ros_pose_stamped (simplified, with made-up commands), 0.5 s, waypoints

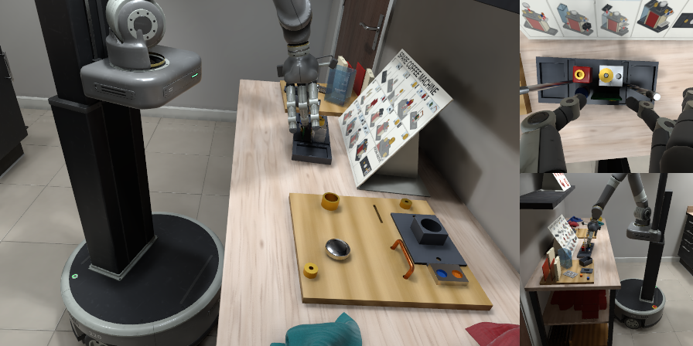R 471 207 895, 24 5 -97, 22 -98 1, 69, tips 0 -47 175, 30 124 157, 0 45 178, -30 124 157. Base. Camera 643 -781 1329, -24 80 -55, 94 34 8
pose: {position: {x: 0.4714, y: 0.2069, z: 0.8954}, orientation: {x: -0.986, y: -0.110, z: -0.123, w: 0.010}}
gripper: {position: 0.0686}
thumb: {thumb_x: 0.0000, thumb_y: -0.0470, thumb_z: 0.1754}
index: {index_x: 0.0303, index_y: 0.1240, index_z: 0.1572}
middle: {middle_x: 0.0000, middle_y: 0.0449, middle_z: 0.1776}
ring: {ring_x: -0.0303, ring_y: 0.1237, ring_z: 0.1574}
base: {forward: 0.0000, left: 0.0000, turn_left: 0.000}

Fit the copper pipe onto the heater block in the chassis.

pose: {position: {x: 0.4712, y: 0.2070, z: 0.8985}, orientation: {x: -0.986, y: -0.110, z: -0.122, w: 0.009}}
gripper: {position: 0.0633}
thumb: {thumb_x: 0.0000, thumb_y: -0.0421, thumb_z: 0.1754}
index: {index_x: 0.0303, index_y: 0.1242, index_z: 0.1571}
middle: {middle_x: 0.0000, middle_y: 0.0399, middle_z: 0.1776}
ring: {ring_x: -0.0303, ring_y: 0.1241, ring_z: 0.1571}
